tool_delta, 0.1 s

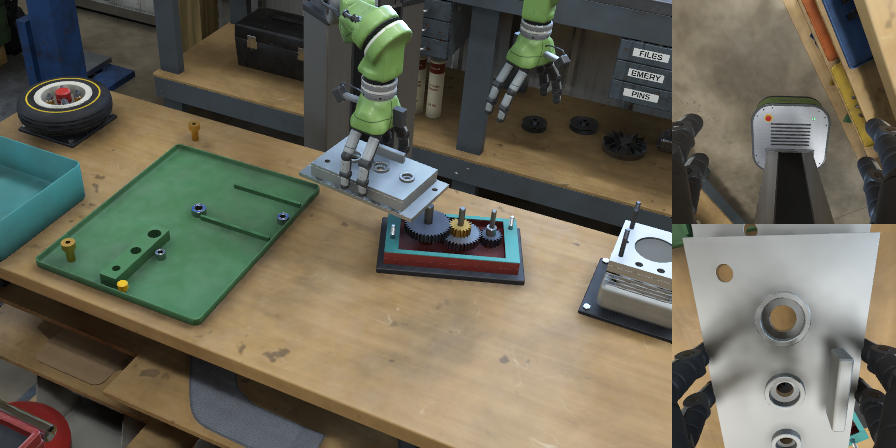R 83 835 1290, 0 100 0, 58 0 82, 109, tips 18 -62 147, 18 63 147, -18 63 147, -18 -62 147. L 395 849 1564, 0 100 0, -84 0 -54, 126, tips 18 74 147, 18 -74 147, -18 -74 147, -18 74 147. Base. Camera 984, 1 60 80, 100 -2 0

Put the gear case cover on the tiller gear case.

R457516497500499482485t500538499i500443495m500443495r500556495 L500500500 B500500500
